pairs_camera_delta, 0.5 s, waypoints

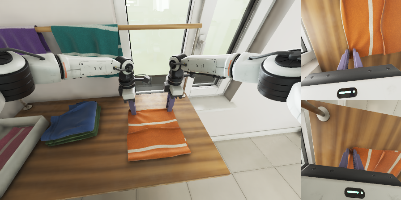R 103 43 628, -4 75 66, 12 66 -74, 17. L -90 58 611, 5 74 67, 12 66 -74, 17. Base. Head 0 42. Camera 466, 0 -74 -67

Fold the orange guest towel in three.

R: position x=+1 y=+3 z=-1 rotation rx=-0.1 ry=+0.0 rz=+0.1 grip=-10 | L: position x=-1 y=+4 z=-1 rotation rx=+0.0 ry=-0.3 rz=+0.4 grip=-11 | base forward=+0 left=+0 turn_left=+0.0 | head pan=-0.1 tilt=+0.0
